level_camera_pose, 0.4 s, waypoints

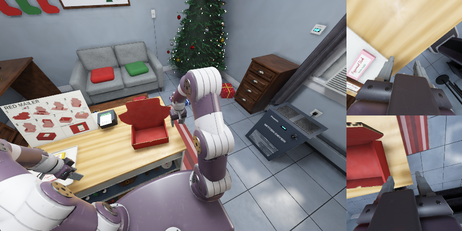R 30 617 460, 0 100 0, 95 0 30, 60. L -507 658 160, 8 100 1, 86 -6 -51, 55. Base. Head -21 49. Camera 1546, 0 76 65, 100 0 0
R507654365500600500595500530060 L373665290508600501586494449055 B500500500 E500500

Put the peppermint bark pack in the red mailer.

L345669262500600499570500428070
